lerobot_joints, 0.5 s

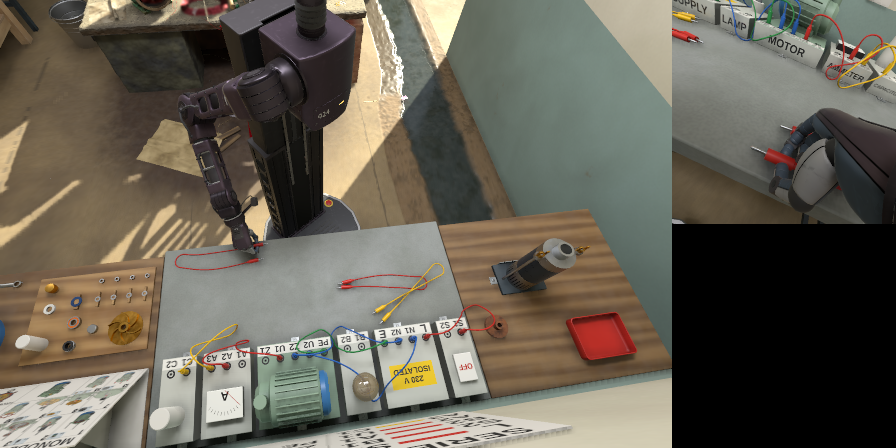R joints -61 13 24 109 57 -16 2, 127 -331 1, 22 29 -93, 79 -61 0, 0, tips 14 29 89, 16 46 91, 5 36 55, -8 34 50, -18 33 45. Torso joints 788. Base. Camera 598 -461 1026, -31 33 -89, 68 73 3
{"j1.pos": -60.6, "j2.pos": 12.7, "j3.pos": 23.8, "j4.pos": 108.6, "j5.pos": 57.3, "j6.pos": -15.7, "j7.pos": 2.0, "grip.pos": 0, "thumb_x.pos": 13.8, "thumb_y.pos": 28.7, "thumb_z.pos": 89.4, "index_x.pos": 15.8, "index_y.pos": 46.4, "index_z.pos": 90.8, "middle_x.pos": 5.2, "middle_y.pos": 36.5, "middle_z.pos": 55.4, "ring_x.pos": -8.2, "ring_y.pos": 33.9, "ring_z.pos": 49.8, "little_x.pos": -17.6, "little_y.pos": 32.9, "little_z.pos": 44.8, "t1.pos": 787.7, "forward.pos": 0.0, "left.pos": 0.0, "turn_left.pos": 0.0}

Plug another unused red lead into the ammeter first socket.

{"j1.pos": -60.5, "j2.pos": 8.6, "j3.pos": 32.4, "j4.pos": 122.6, "j5.pos": 40.6, "j6.pos": -24.3, "j7.pos": -0.4, "grip.pos": 0, "thumb_x.pos": 15.9, "thumb_y.pos": 39.5, "thumb_z.pos": 83.6, "index_x.pos": 17.7, "index_y.pos": 35.4, "index_z.pos": 84.0, "middle_x.pos": 5.2, "middle_y.pos": 37.5, "middle_z.pos": 51.9, "ring_x.pos": -8.2, "ring_y.pos": 35.1, "ring_z.pos": 47.0, "little_x.pos": -17.8, "little_y.pos": 34.1, "little_z.pos": 42.0, "t1.pos": 787.9, "forward.pos": 0.1, "left.pos": 0.1, "turn_left.pos": 0.0}
